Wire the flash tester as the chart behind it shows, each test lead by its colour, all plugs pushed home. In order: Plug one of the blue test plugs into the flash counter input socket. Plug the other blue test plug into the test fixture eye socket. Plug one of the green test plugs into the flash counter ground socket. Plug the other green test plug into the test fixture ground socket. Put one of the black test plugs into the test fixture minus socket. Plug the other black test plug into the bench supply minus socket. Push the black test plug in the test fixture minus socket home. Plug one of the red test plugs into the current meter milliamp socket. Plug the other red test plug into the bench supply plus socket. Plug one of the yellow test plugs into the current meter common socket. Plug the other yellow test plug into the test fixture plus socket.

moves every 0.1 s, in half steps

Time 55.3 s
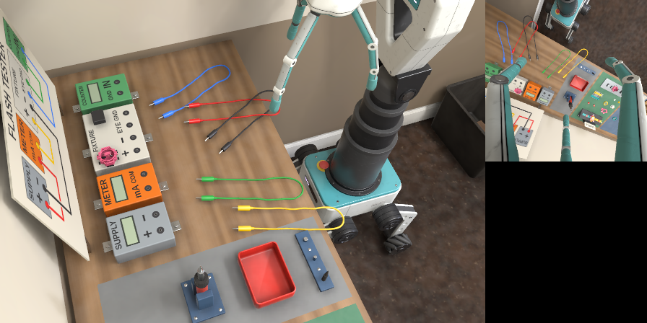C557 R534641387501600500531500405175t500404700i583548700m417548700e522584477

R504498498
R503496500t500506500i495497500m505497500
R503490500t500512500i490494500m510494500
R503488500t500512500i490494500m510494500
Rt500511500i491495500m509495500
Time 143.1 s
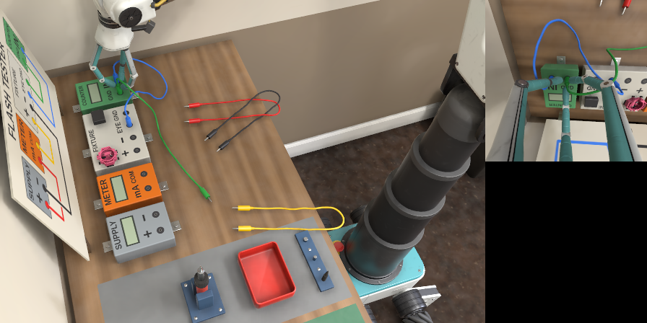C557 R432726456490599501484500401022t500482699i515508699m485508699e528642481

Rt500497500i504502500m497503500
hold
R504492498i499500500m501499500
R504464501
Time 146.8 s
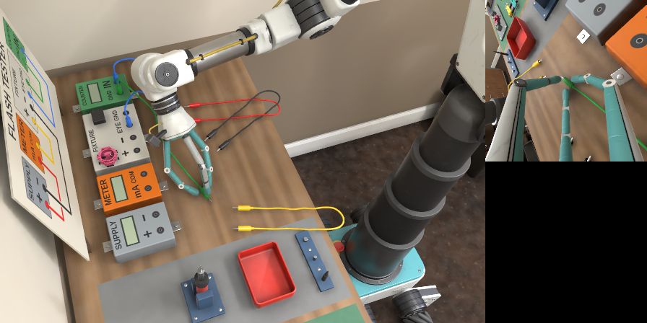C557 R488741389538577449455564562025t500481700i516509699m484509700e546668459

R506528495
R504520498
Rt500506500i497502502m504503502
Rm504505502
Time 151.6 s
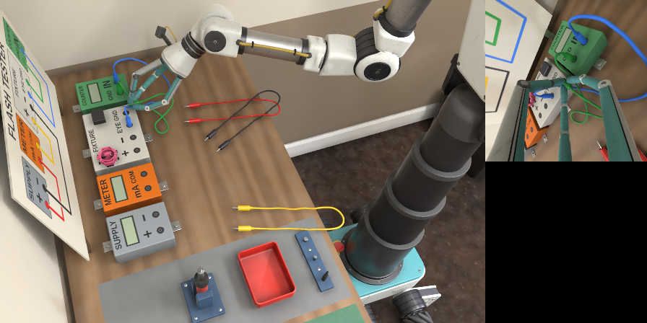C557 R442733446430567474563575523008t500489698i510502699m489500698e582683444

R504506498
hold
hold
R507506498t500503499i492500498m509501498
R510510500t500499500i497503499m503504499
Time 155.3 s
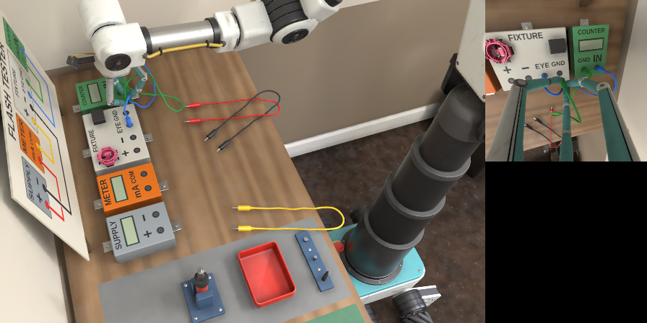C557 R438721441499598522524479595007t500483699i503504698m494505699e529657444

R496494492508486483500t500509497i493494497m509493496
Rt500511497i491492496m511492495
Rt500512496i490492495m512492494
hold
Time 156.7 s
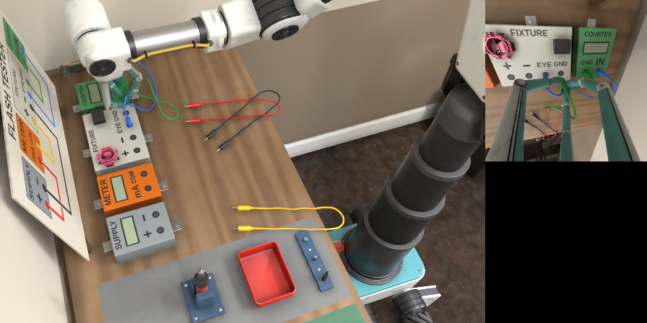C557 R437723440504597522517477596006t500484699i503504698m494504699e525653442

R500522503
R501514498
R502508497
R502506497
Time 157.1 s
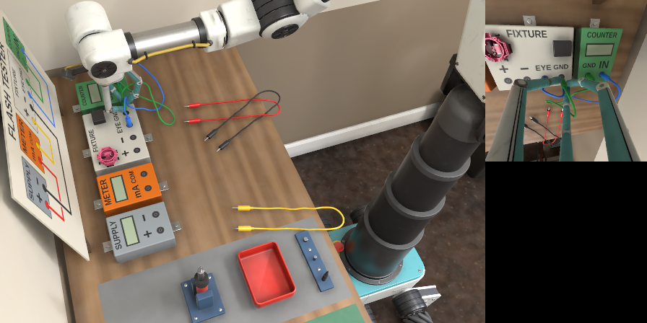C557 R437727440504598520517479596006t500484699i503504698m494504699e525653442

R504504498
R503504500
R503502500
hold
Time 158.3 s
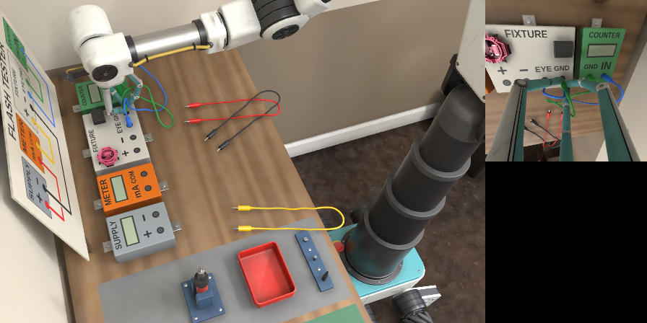C557 R437729440504598520517479596004t500486698i502504697m495504698e525653442

R506518499i472481484
R506514499
R507516500
R507520500
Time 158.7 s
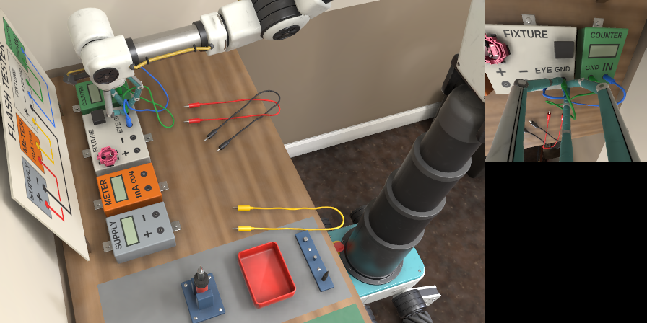C557 R437730440503598520517479596004t500486698i501504697m494505698e525653441

R507520500
hold
R509518502
hold
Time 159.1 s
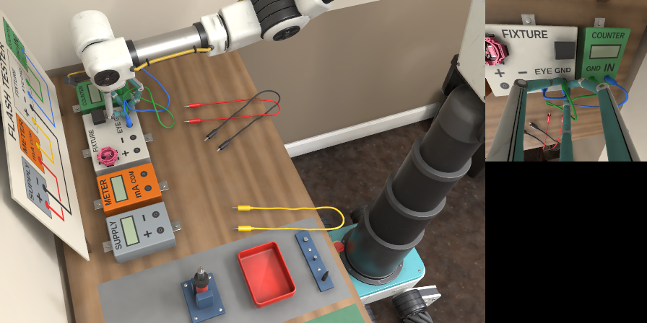C557 R437731440503598520517480596004t500487697i502505697m495505698e525654441

R509510502
hold
Rt500524491i473481484m530481483
R506504499t500518494i481486489m522486488
R504500498t500506499i499496498m505495497
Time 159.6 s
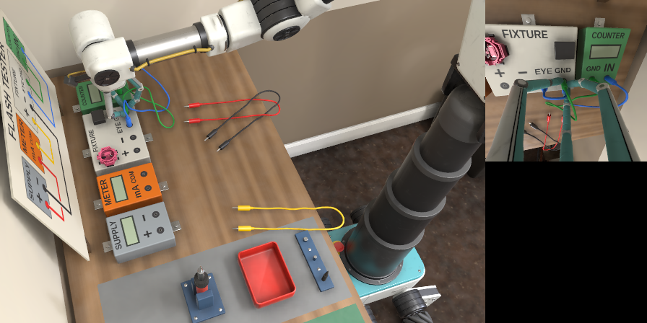C557 R437731440503598520517480596005t500487697i502505697m495505698e525654441

R501498498t500497502i512503502m492502501
Rt500496502i513504502m491503501
R503498500i512504502m490502501
R504494498499500502500t500497501i504502501
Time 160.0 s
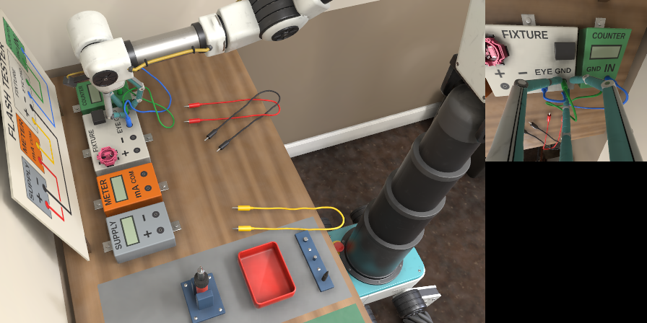C557 R437732440504598520517479596020t500484699i515508699m486508699e524653441

R506482499490500503500m499500500
R506466502478500506500i499500500
R506456505470500507500t500501500
R506454505468500506500
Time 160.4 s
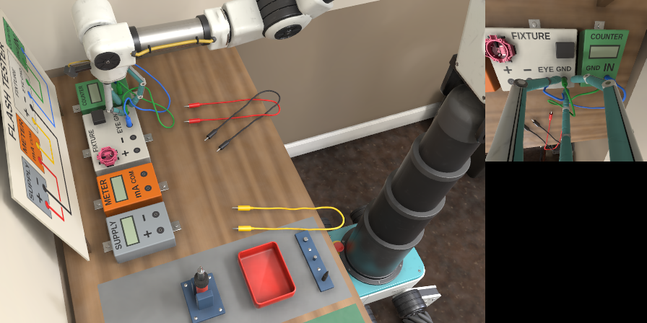C557 R437727440501600509518491598023t500482700i516509700m485509699e528656446

R506468502478500503500
R503482500
hold
Rt500504500i497499500m502499500
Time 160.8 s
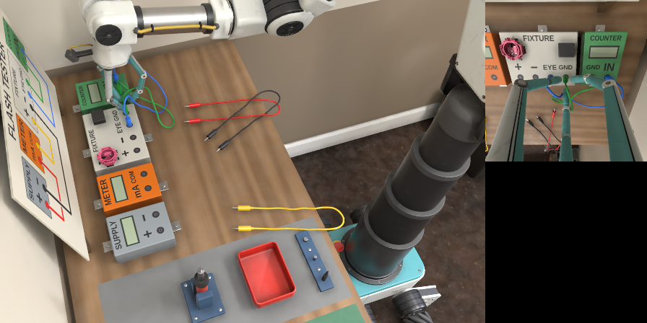C557 R437724439499600499518501598023t500483700i516509700m485509699e529657449

Rt500506500i496498500m504498500
Rt500506500i496497500
Rt500506500i496497500m504497500
Rt500506500i496497500m504497500
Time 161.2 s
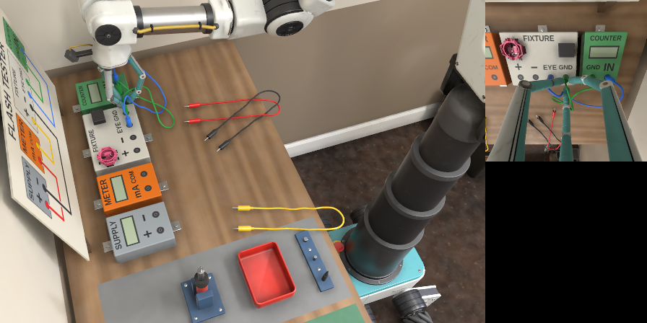C557 R437724439500600499518501598011t500490700i511506700m489507699e529657449

Rt500506500i496498500m504497500
Rt500506500i495498500m504497500
Rt500507499i495498500m504497500
R504498501t500507499i495497500m504497500
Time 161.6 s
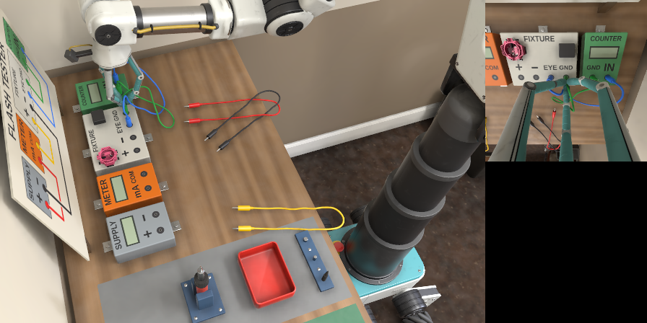C557 R437723439500600499518501598002t500495701i506504700m493505700e529657449

R504506501t500503498i494496499m505496499
R504514501t500503498i494496499m506495499
R506520499i493496499m502498499
R507526498t500505498i495498498m504497498
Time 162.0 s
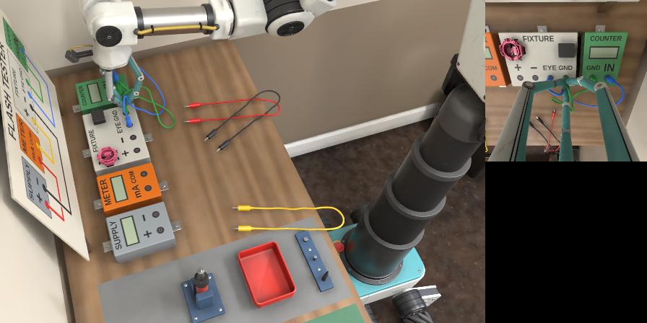C557 R437724439499600499518501598001t500494700i506502701m493504700e529657448

R508532499t500511496i488494494m511494495
R512538501m511493496
R513540502i487493494m512492496
R513542502t500511497i486492494m513491496
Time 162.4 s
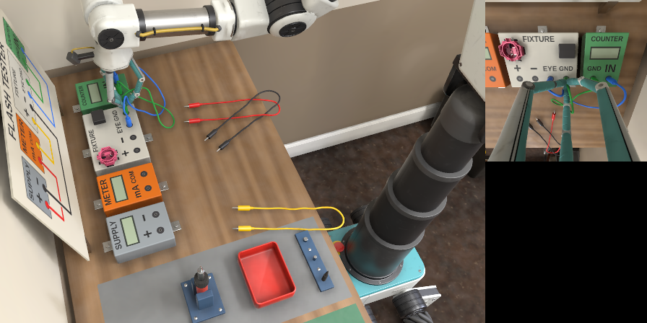C557 R437725439498600500518501598000t500495699i506503700m494505698e529657448

R513542502t500512496i485491493m514490495
Rt500513496i483490493m516489495
Rt500514495i482490492m517489494
R513540502t500515495i480489491m518488493
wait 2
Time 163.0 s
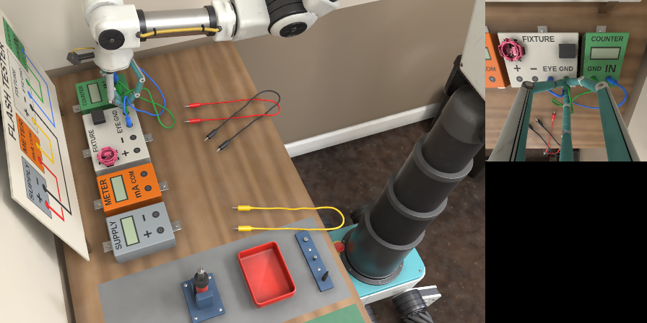C557 R437725439497600499518501598000t500496699i505503700m494505698e529657448

R516544505
R519548504
R520550503
R518550499
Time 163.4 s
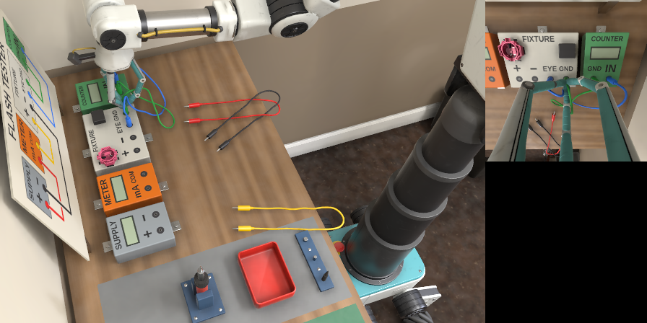C557 R437726439497600499518501598000t500496699i506503700m494505698e530658448

R514548501
R512548501
R513548502
R516548502
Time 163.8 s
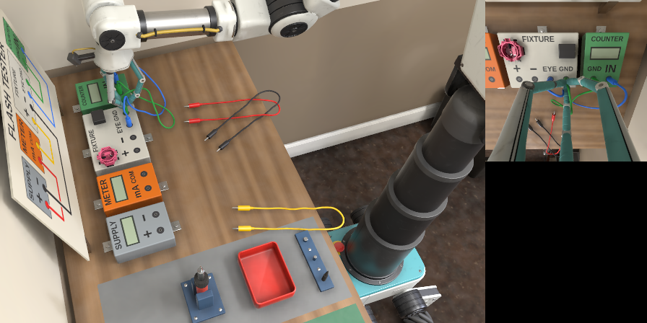C557 R437726439497600500518501598000t500496699i505503699m494505698e529657448

hold
hold
R509524502t500520493i475486488m524485490e501500506
R503504500t500525489i468482483m531481485e494492505
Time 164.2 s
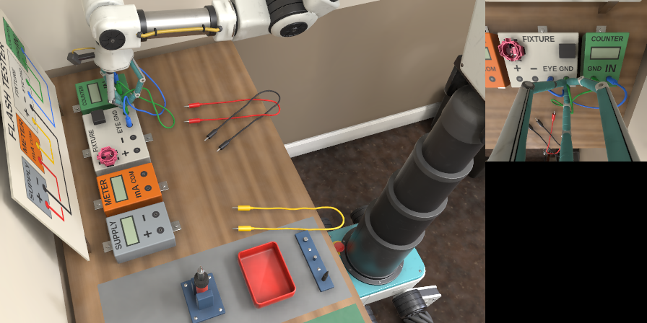C557 R437725439498600500518501598000t500496699i505502699m494505698e529657449

R501500498t500516493i478488489m521486491
Rt500497498i498501496m503496498
Rt500485500i512510500m490504501
Rt500483501i514513501m486506502
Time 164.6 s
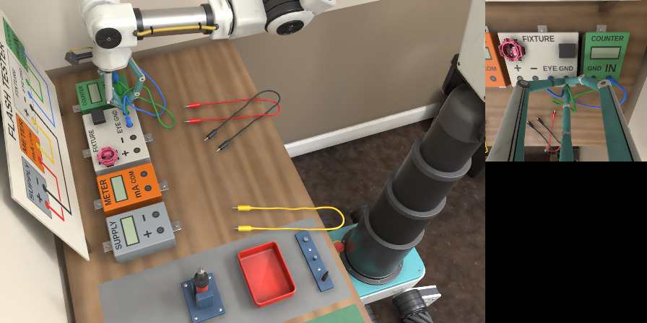C557 R437726439500600499518501598013t500486698i511504698m489507698e528656449

Rt500488502i513513503m485506503
Rt500497501i505504501m495502501
Ri500500501
R504490498t500502500i497498500m503499500
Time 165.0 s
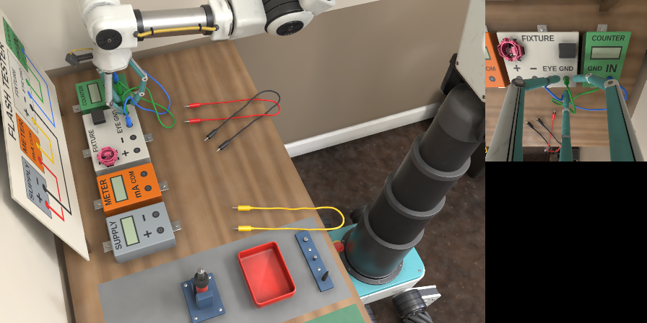C557 R437726439500600499518501598031t500479699i519511700m481511700e529657449

R502468497t500505499i493496498m507496498
R502440494t500517495i480488492m521488492
R502420494t500503499i495497498m504497498
R502416497t500494502i507504503m493503503
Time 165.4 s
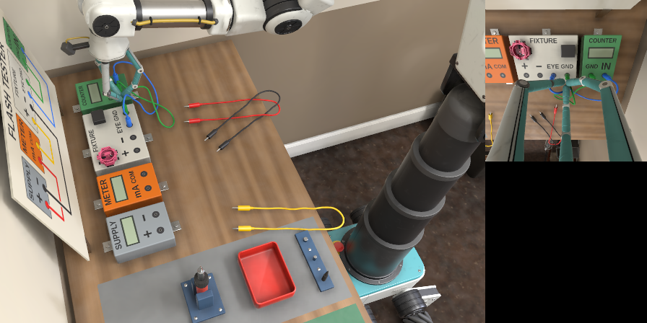C557 R437716438499600499517501598008t500488697i508504696m492505696e528656449

R503416500m488507505
R503422500m494503502
R503444500m499501500
hold
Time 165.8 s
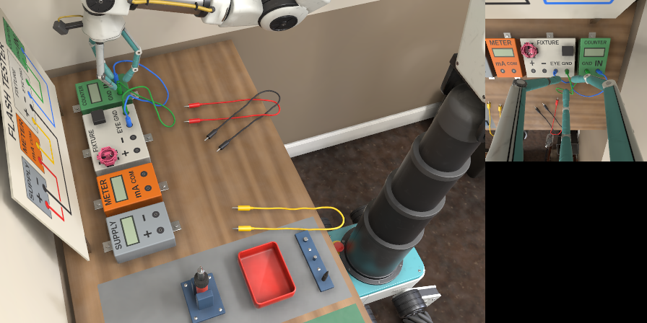C557 R437703438499600499518501598025t500481699i516510700m483510699e526654449

hold
hold
R504498498
R505500496
R509508494499500502500
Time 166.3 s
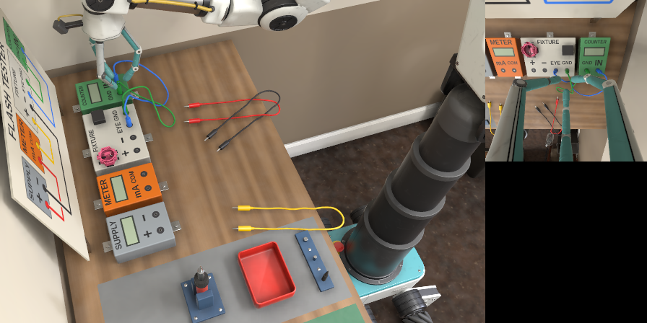C557 R437704438500600499518501598025t500481699i516510700m483510699e526654449

R515518494495502504500e515514514
R522530491492502504500e524522518
R528538489489504504500e534528521
R536548485485506506500e546536519
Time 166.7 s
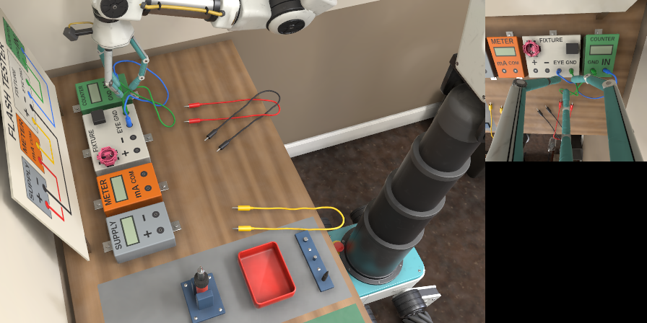C557 R440710436497600494519506598025t500481699i516510700m483510699e530658451

R543552482482508507500e559544521
R552556484480510507500e569548524
R560556487478512509500e578550529
R567556487476514509500e590550533
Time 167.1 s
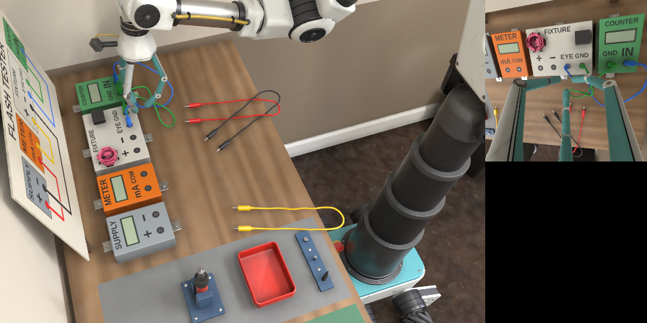C557 R449720433491598482525520595026t500481699i516510700m483510699e543667455

R574550491476516509500i500499500e599546534
R580544497476518509500e607542537
R583534502476518509500e613534539
R585524506476518509500e618528543
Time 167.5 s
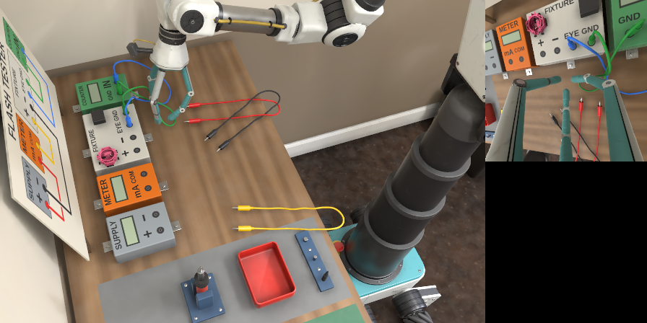C557 R463728432483593469534536587025t500481699i516509700m483510699e563675462

R586512509476520509500e619520544
R588502513476520509500e621512543
R586492515477520508500e619502541
R582484517480518507500e614494541
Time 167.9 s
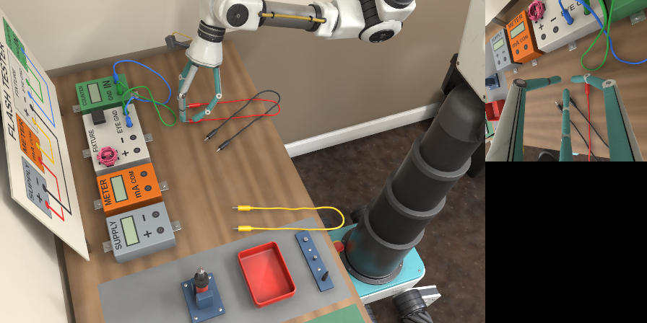C557 R478728434473587458542550576025t500481699i516509700m483510699e586678470

R577476517482518507500e606486539
R571472518484516508500e600482537
R565468516485514506500e589478534
R558468513488512506500e579478531
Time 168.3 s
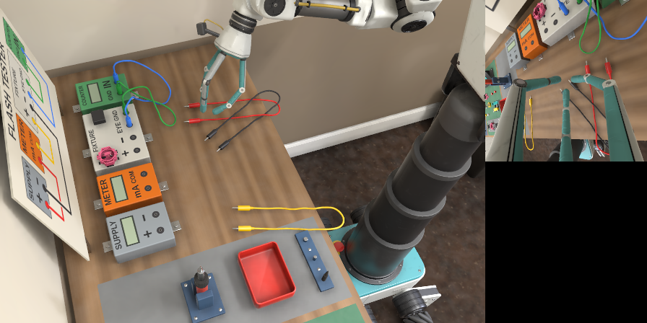C557 R490723437464581453547559566025t500481699i516509700m483510699e605675476

R550468510489510504500e565476526
R541472506492508504500e554478521
R531476506493506502500e541482518
R522484504496504502500e528486513
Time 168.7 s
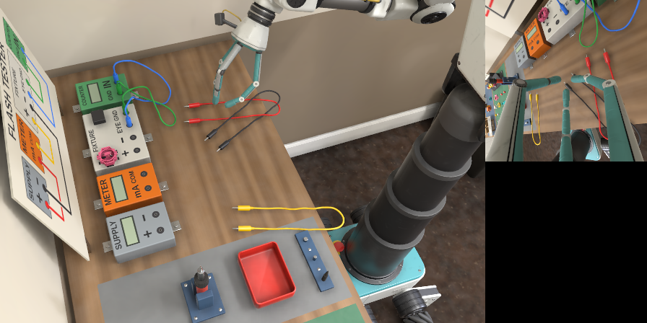C557 R497718438460577451549563560025t500481699i516509700m483510699e616672480

R512490501497502500500e514492508
Re505496506
hold
R501498498
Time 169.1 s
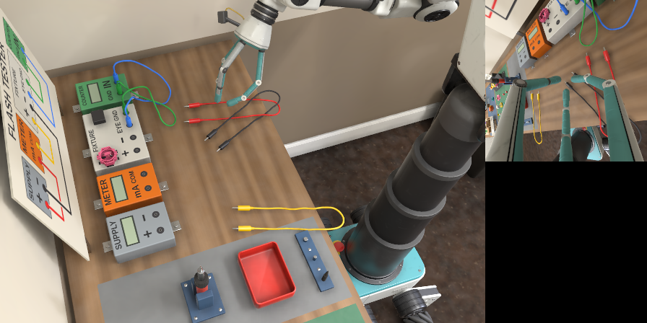C557 R498717439459577451549564559025t500481699i516509700m483510699e618671481

hold
hold
R501532498
R501566498
R501590498
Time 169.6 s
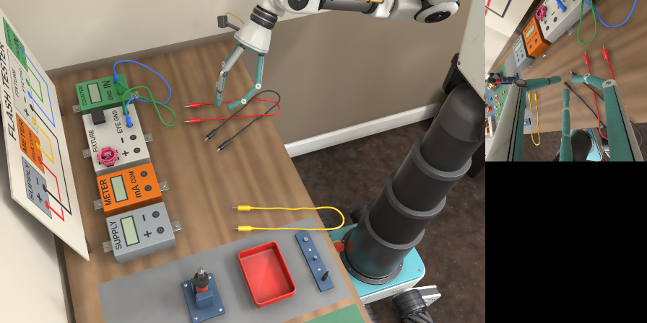C557 R498722439460577451549564559025t500481699i516509700m483510699e619671479

R502586497
R502558497
R501526498
hold
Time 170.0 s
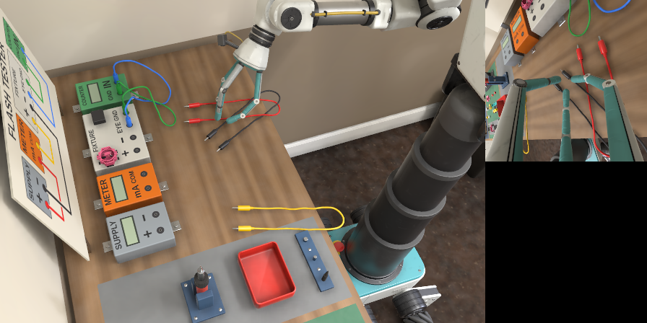C557 R498734439460577450549564559025t500481699i516509700m483510699e619673476

R501500498
hold
R501500496
R491508488
R482516481500498500500
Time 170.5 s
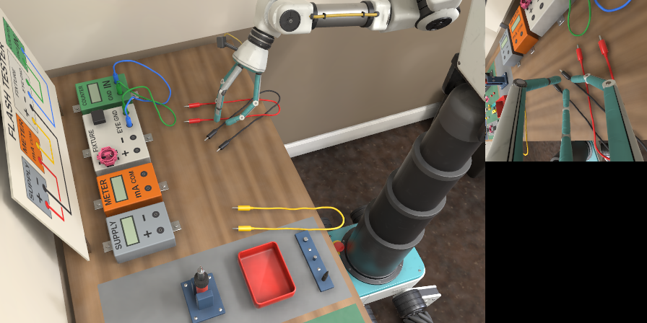C557 R497736437460577451549564559025t500481699i516509700m483510699e618673476

R474522475
R472524474499498502500
R480528477
R486532482
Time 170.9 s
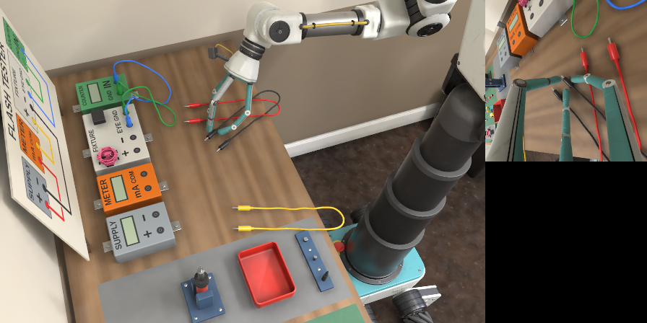C557 R492741433460576449548565560025t500481699i516509700m483510699e613675473

R493532490
R498528493
R502522497i501503501
Rt500505500i497502502m503503502
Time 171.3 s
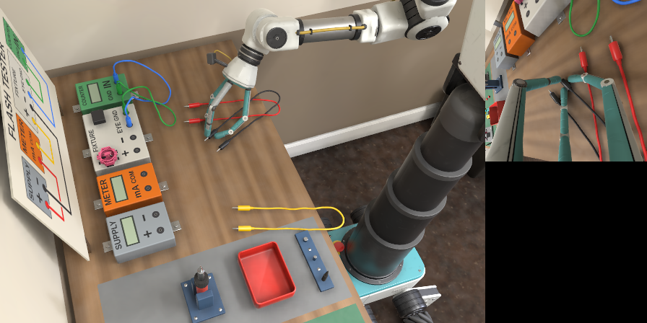C557 R491744433459576449547565559019t500481699i514502697m486503697e612676471

Ri497504502
Rt500505500i497504502m502505502
Rt500499500i496504502m499507502
Ri496503502
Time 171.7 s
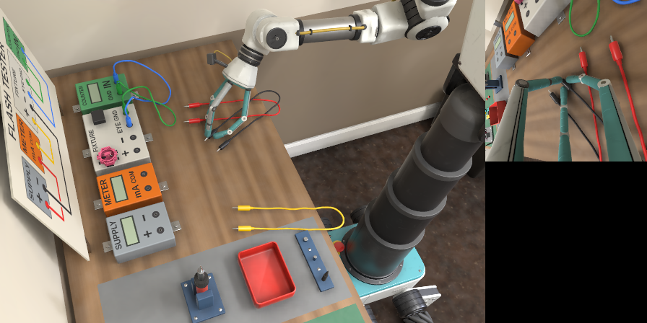C557 R491744433459576449547565559014t500483700i510500698m487501697e612676471

Ri495503501
Rt500506499i497504500m503505501
Rt500510497i493502498m508502499
R502508497
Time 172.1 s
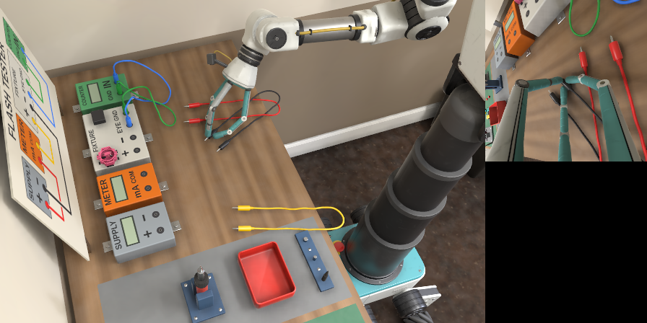C557 R491744432459576449547565559011t500485699i509500698m488501697e612676471

R504500498t500507498i492501498
R504494498
R503486500m506501499
R503478500t500504499i491498497m506499499
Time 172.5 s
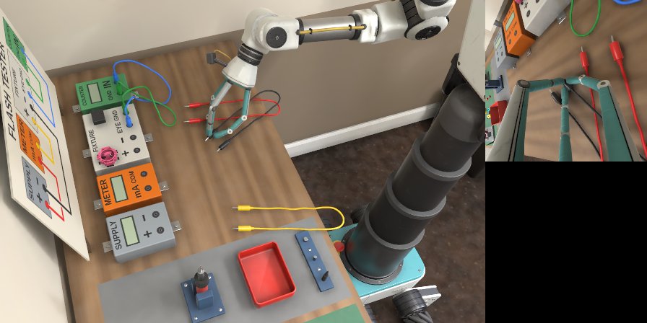C557 R491743432460576449548565559009t500490698i509502699m488504698e612676471

R503468500m509497497
R503470500t500501500e498494516
hold
R501492498
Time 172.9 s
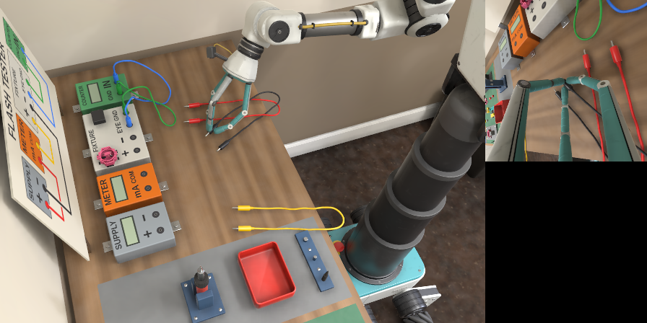C557 R491739433460576450548564560009t500489698i509502699m488504698e612676473

Rt500501500i490498497
hold
Ri490498496
R492484494500502500500
R477460488499508502500t500500499
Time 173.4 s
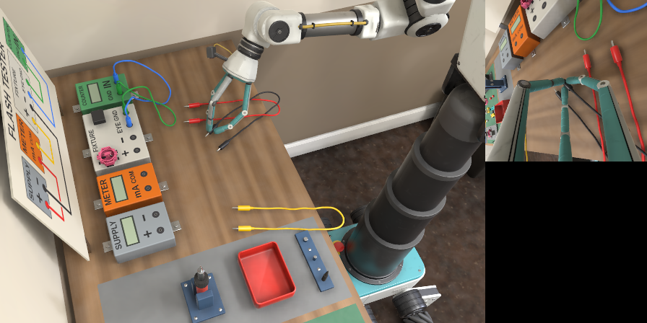C557 R491738432460576450548565559009t500489699i509502699m488503698e612676473

R453440480499518504500i491499497
R429434472497526508500
R408446463494532508500t500501500
R391466459493536510500
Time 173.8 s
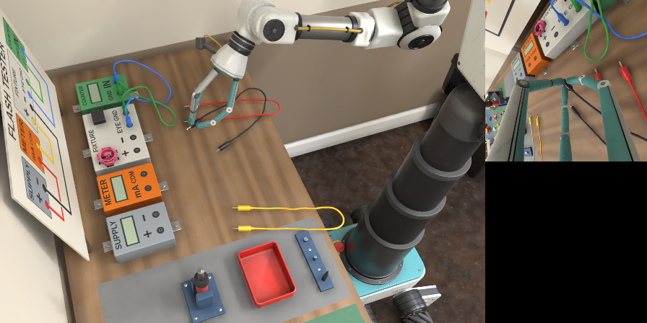C557 R479728428450574454554568551009t500489698i509502698m488503698e606680464

R385486457492536511500
R389498457492534511500e433520375
R409514462493526510500i490499497e443512390
R436530469496516505500
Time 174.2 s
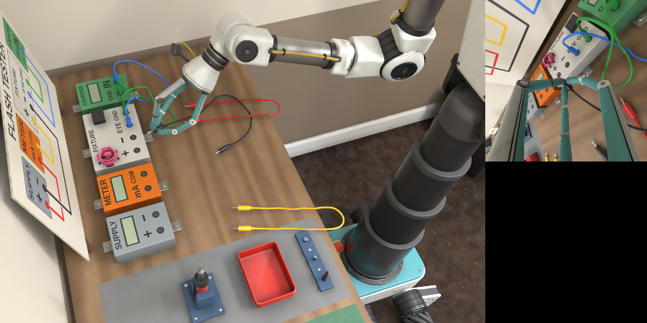C557 R457727421437568462558573535009t500489698i509502698m488503698e594684443

R463538480500508503500
R483532492
R497522498
hold
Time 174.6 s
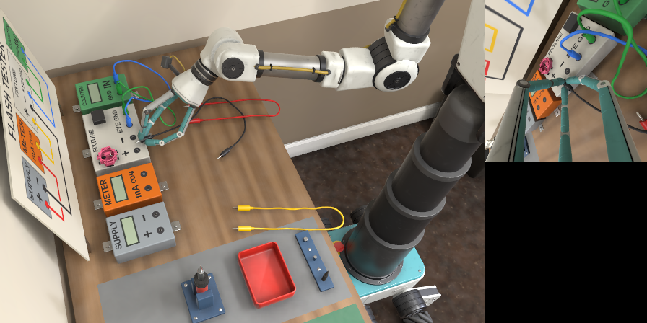C557 R452733419435567464559574533009t500489698i508501698m488503698e590684438

Ri491500497m509499497
hold
hold
hold
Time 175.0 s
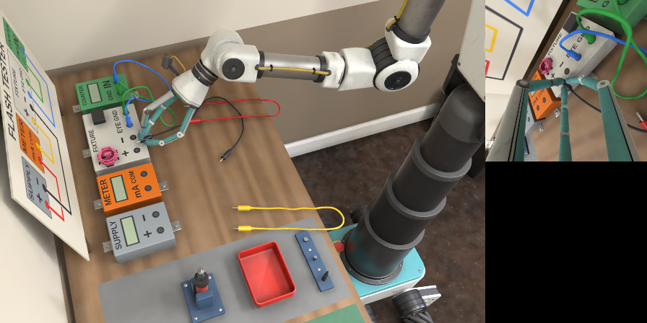C557 R452733419435567464558574533009t500488698i508501698m488502698e590684438

R507506500t500501500i493501498m507500498
R510510503i498500499m502500499
R514512501t500499500i500501500m499500500
R517514500i501502500m499502500
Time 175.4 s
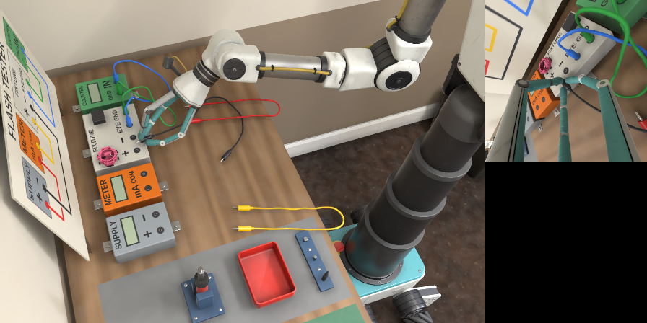C557 R453733419435567464558575533012t500485699i509499698m487501697e591684438

R514512498t500500499i501504500m499502500
R512510497t500499500i500508502m501505502
R511508496i500509502m502504502
Rt500499500i501507502m503502501
